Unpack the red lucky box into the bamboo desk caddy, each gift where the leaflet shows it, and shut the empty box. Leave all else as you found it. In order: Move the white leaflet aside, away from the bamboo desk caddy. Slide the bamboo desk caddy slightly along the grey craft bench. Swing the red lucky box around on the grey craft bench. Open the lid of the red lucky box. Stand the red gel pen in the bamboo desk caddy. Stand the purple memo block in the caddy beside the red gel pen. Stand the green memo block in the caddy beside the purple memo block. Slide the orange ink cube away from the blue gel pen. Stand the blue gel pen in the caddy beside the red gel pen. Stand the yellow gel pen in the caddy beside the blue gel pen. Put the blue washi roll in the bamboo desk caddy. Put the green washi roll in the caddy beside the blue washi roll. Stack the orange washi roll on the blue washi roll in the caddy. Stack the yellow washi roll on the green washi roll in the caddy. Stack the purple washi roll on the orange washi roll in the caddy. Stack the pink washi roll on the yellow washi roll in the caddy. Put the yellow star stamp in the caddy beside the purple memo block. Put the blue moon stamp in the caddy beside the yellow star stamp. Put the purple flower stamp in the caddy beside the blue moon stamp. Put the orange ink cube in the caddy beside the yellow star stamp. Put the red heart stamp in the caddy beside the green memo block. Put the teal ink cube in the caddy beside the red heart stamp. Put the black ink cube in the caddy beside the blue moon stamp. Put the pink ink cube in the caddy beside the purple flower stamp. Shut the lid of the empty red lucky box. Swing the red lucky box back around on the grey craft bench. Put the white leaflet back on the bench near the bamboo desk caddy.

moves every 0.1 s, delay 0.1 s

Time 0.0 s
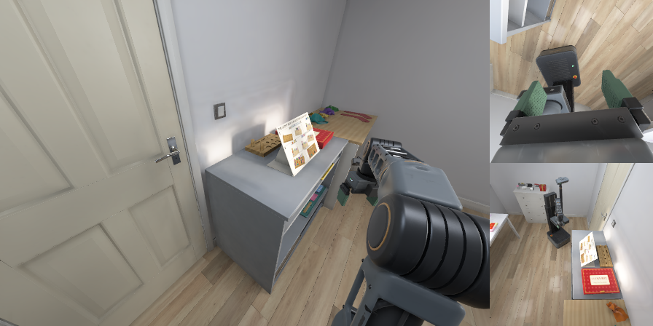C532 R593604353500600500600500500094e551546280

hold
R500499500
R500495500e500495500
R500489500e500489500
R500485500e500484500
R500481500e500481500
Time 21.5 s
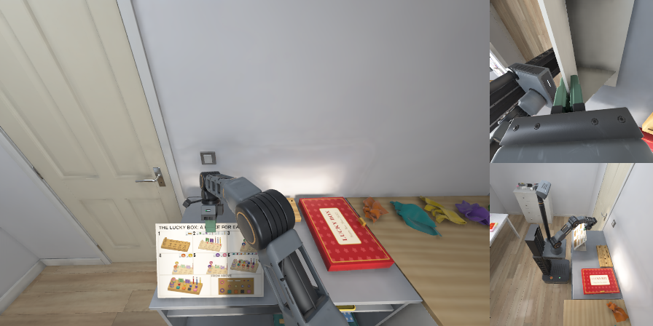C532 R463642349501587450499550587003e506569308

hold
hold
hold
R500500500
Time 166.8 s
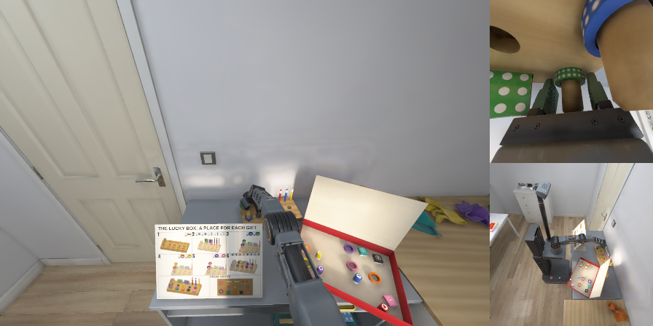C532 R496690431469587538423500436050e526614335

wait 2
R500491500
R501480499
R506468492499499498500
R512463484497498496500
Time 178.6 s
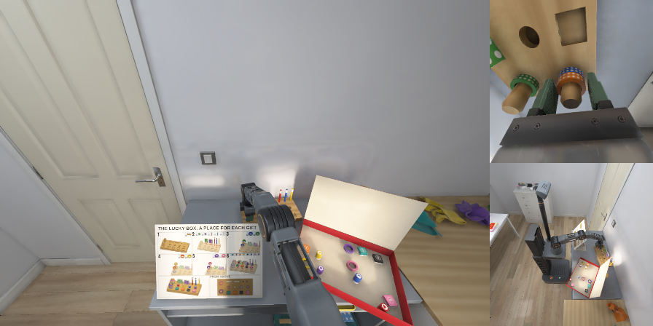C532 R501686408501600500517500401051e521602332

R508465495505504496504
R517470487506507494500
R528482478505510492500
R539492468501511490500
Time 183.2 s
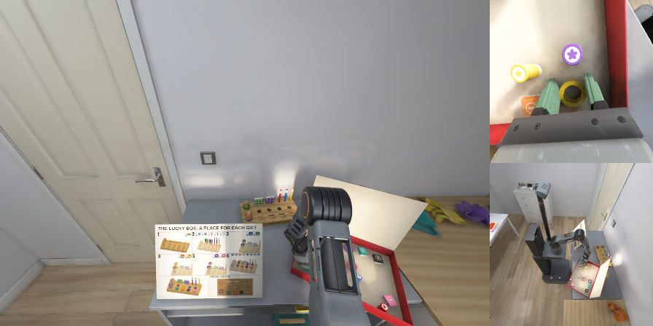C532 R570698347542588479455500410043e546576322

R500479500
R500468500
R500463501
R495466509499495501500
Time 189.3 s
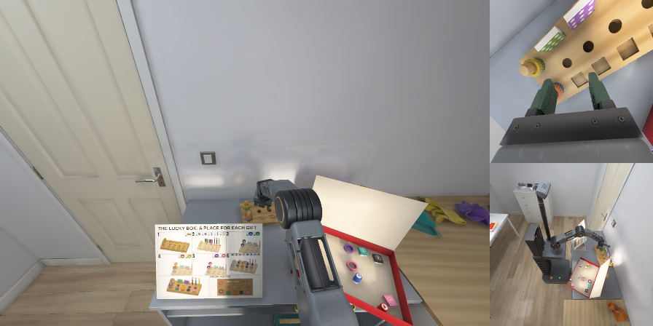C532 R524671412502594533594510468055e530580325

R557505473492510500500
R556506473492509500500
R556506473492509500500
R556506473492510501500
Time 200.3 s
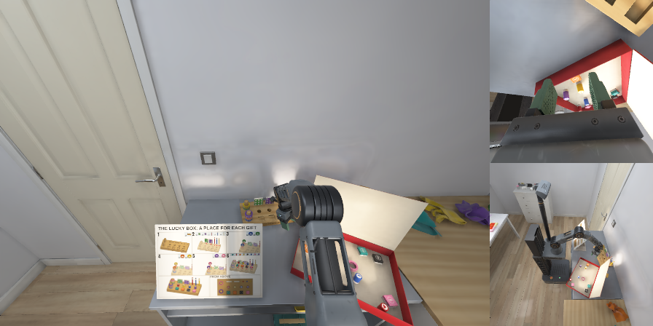C532 R558673379528595487568490573055e542572320

R555502472494490495500
R555503473494489495500
R555503473495489495500
R555503473495489495500
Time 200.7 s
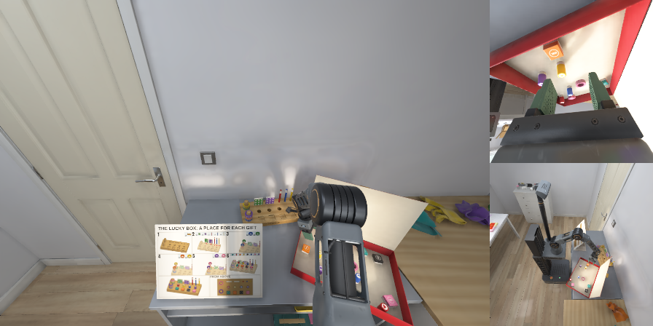C532 R578674369536592484556492582055e549570317

R554503473495488496500
R554504473495487496500
R554505472496486496500
R552507472496486497500
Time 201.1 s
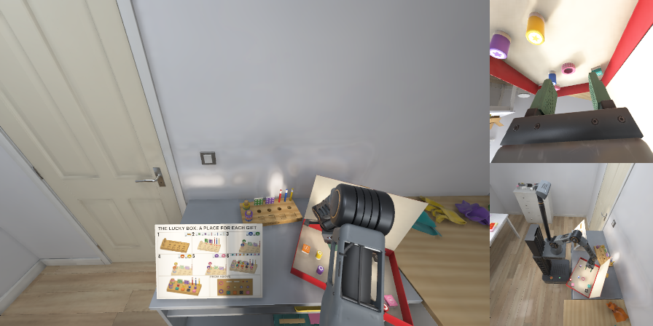C532 R602676358543589485540496591055e559568313

R547510473496487498500
R540514476496488498500
R527517484497492498500
R514517492499496499500
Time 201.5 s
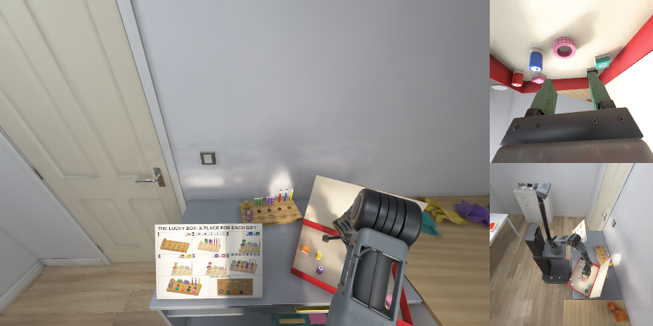C532 R620680347548587489523500597055e569569309

R506511497500498499500
hold
hold
hold
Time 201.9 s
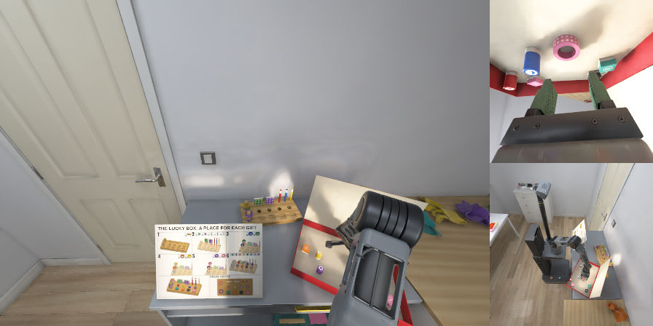C532 R623684345549586490520500598055e572571309

R500509501
R500519500500499501500
R500525500
R500524500500500500500
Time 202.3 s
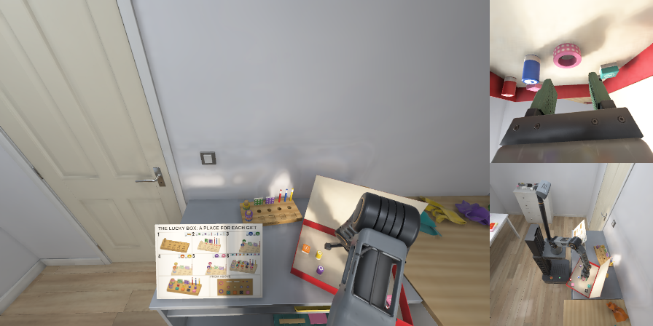C532 R623689345549587490520501598055e573574311

R499520500
R500514500
R500507500
hold
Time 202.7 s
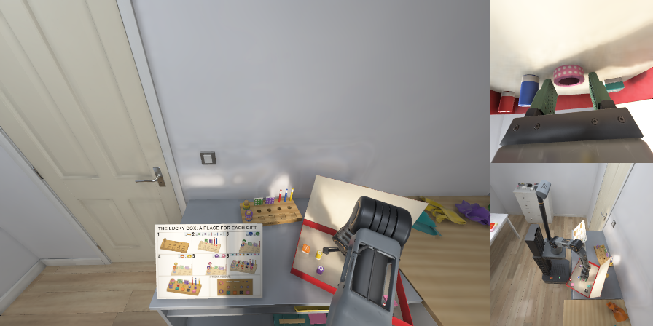C532 R623697345549587490520501598055e576580315

hold
R500500500500500500495
hold
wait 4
R500500500500500500495
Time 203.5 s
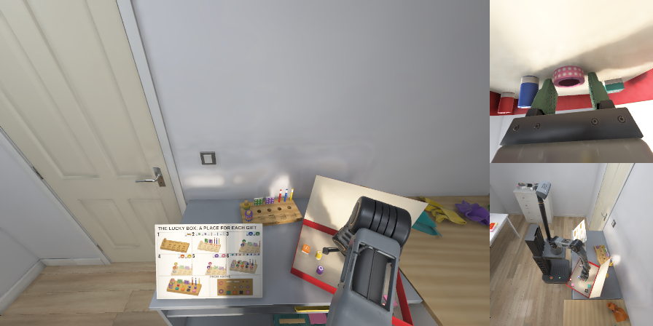C532 R623697346549587490520500598050e576581315

hold
R500500500500500500495
hold
R500500500500500500495
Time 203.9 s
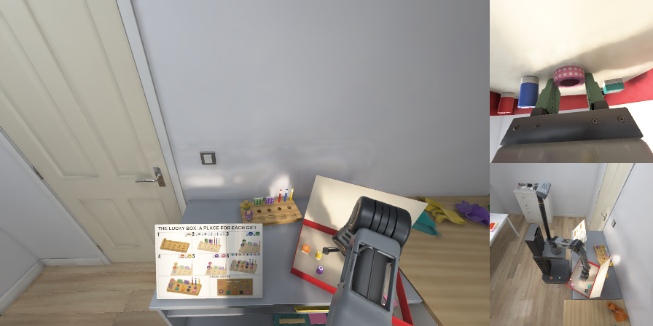C532 R623697346549587490520500598043e576581315

hold
R500500500500500500495
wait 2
R500489500
R500478500
R500467500
R498463501
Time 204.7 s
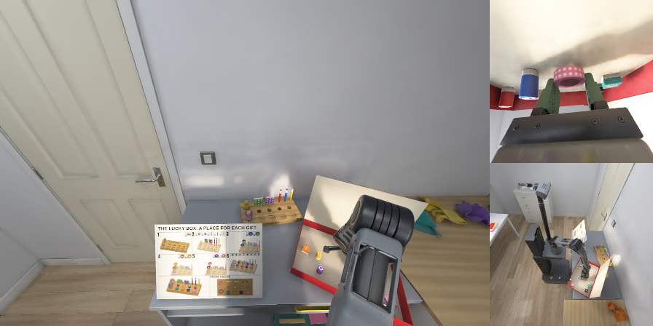C532 R623691346549587490520500598043e573575311

R492467509499496501500
R484475518498492501500
R473481529498488501500
R463485536497484502500
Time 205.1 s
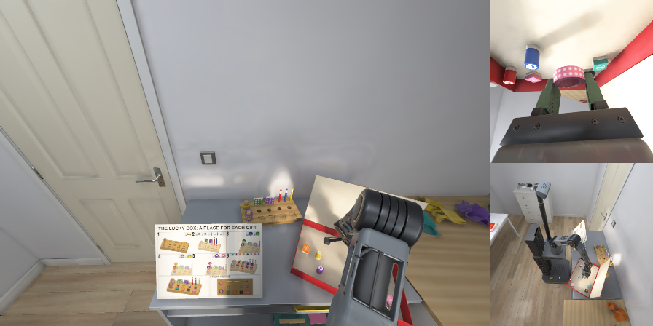C532 R619679349549587492514502599043e569568309

R457488540497481502500
R454491541497481502500
R452493539497481502500
R451495537498481502500
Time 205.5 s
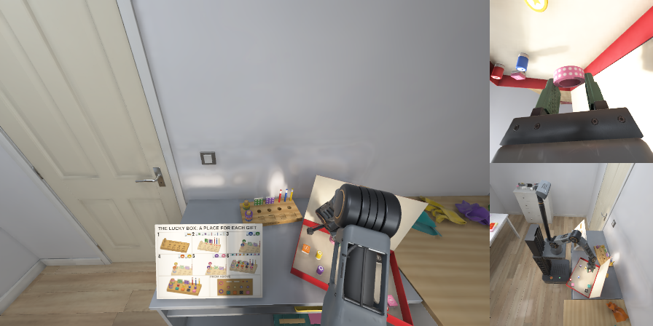C532 R599673368547588501484507599043e556567313

R451496536499480502500
R450495536498480502500
R449495535499481502500
R448496534499481502500
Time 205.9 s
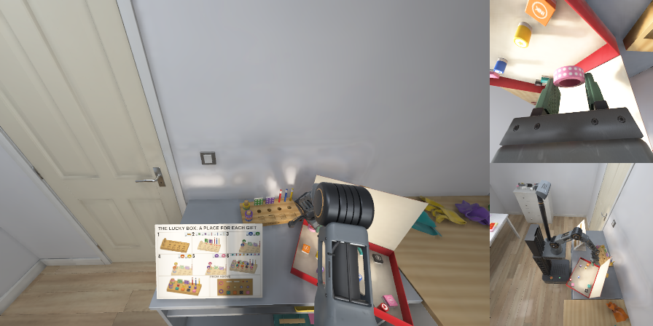C532 R580671381544589511460509591043e548568316

R448496534500481502500
R448496534500481502500
R448495534501481501500
R448496534502481501500
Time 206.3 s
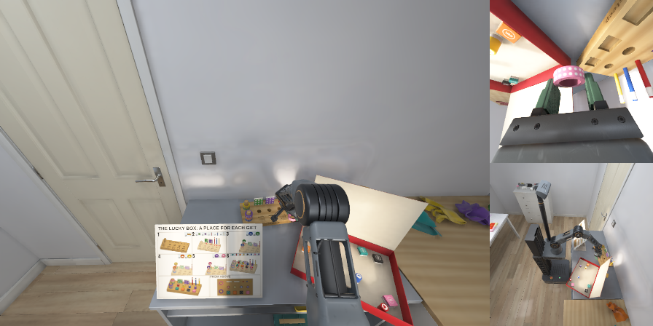C532 R557669396537590521436509576043e539571319

R448496535502481502500
R449497535502481502500
R449497535503480501500
R448498535504480501500
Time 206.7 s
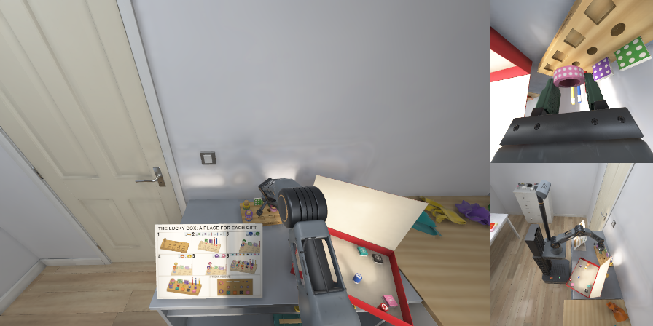C532 R535668411528590532417506555043e531577323

R447499534504480502500
R448501533504480502500
R452506530505480501500
R458511525505483501500
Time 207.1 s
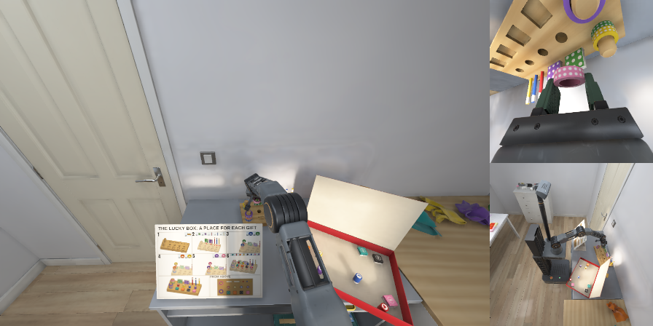C532 R512667425515589543404502528043e523589328

R472515517504488501500
R486516509502494501500
R496511504
R499504501
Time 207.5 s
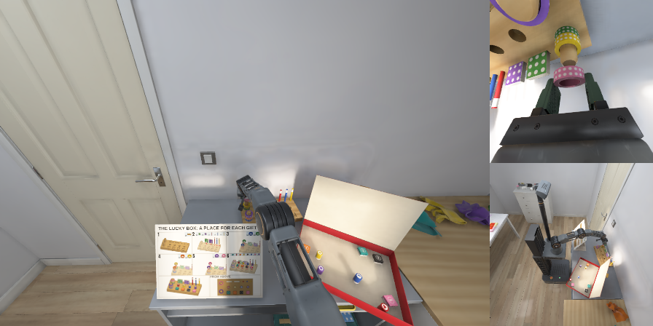C532 R499673432505587549401501510043e518601331

hold
R501500500
R501501500
R501504500
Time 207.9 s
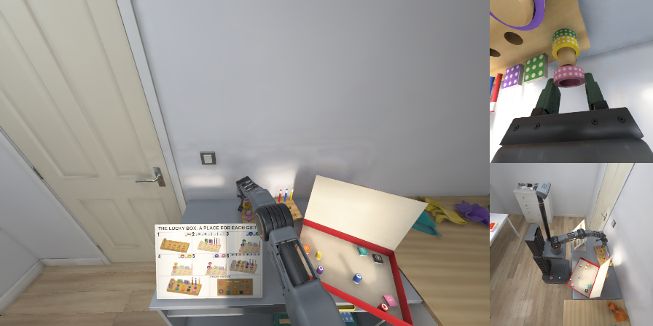C532 R498674433505587549400500510043e518602331

R501506500
R501508500
R501509500
R500511500
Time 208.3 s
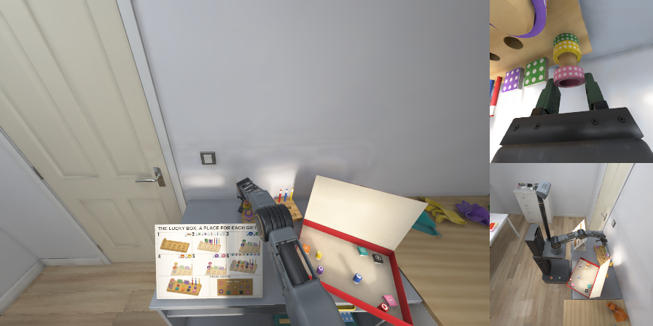C532 R499677433505587549400500510043e518604332

R500513500
R500513500
R500510500
R500506499
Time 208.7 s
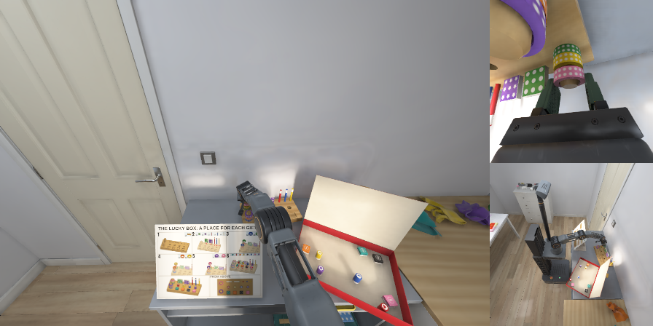C532 R499682433505587549401500510043e518606332

R500501500
hold
hold
hold
R500500500499500500510
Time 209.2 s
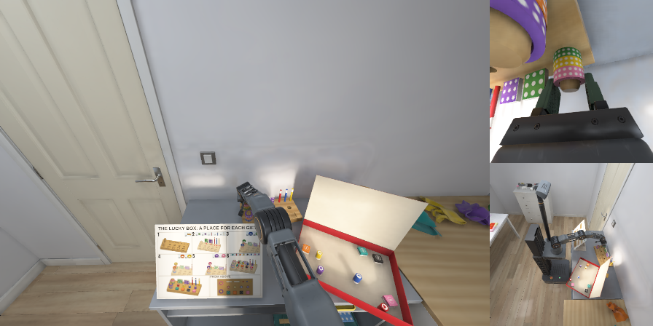C532 R499683432505587549401500510043e518607333

R500500500499500500508
hold
hold
hold
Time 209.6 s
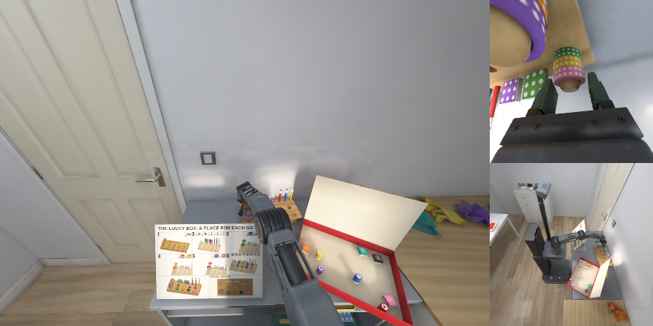C532 R499683433505587549401500510053e518608333

hold
hold
hold
R500491500
R501481499
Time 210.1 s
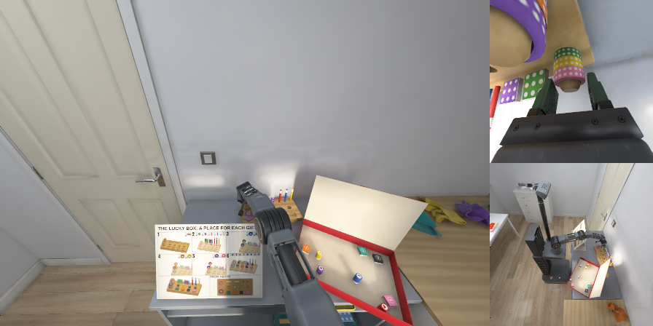C532 R499683432505587548401500510051e518608333

R506475496500503501500
R514476490499508501500
R526481481497514502500
R537487472495520502495
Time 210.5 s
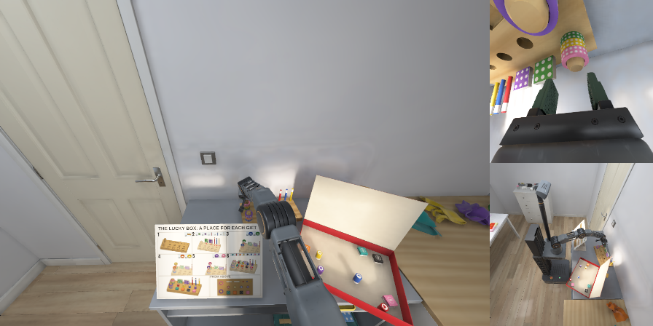C532 R503673429508588547402499518051e519599331

R545494466495524502500
R547498463495525502500
R548500462496525503500
R548501462496524502500
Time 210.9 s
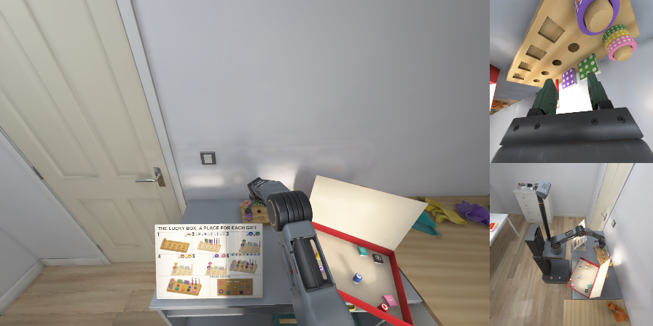C532 R522670415519591537414498550051e525583326

R547503461496524502500
R547504461496524502500
R547504461497524501495
R547504461497524501500
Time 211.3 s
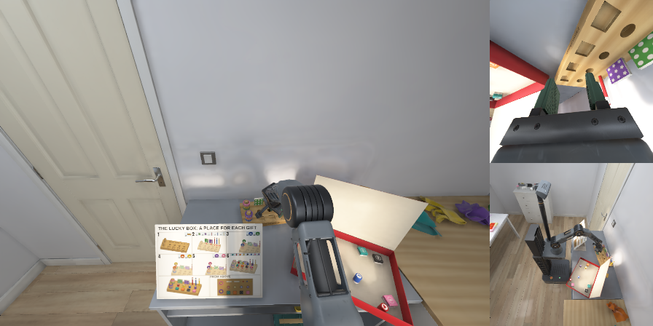C532 R544672396527593523440498580041e535571319

R547505461497524501494
R547506461498524501500
R546507460499525500500
R545508460499525500500
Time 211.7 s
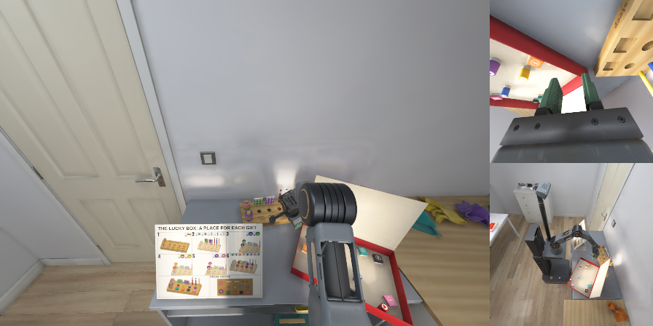C532 R564674380532594510472499596035e544567315

R543509459499525500500
R542511459499524500500
R537514462499522499500
R530517467499519499500
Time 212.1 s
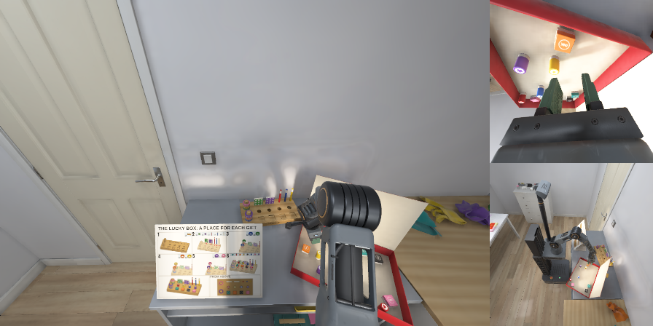C532 R580678364533594499503500600035e550565312

R519518477500513499500
R511516488500507499500
R504510495500503500500
R501504499
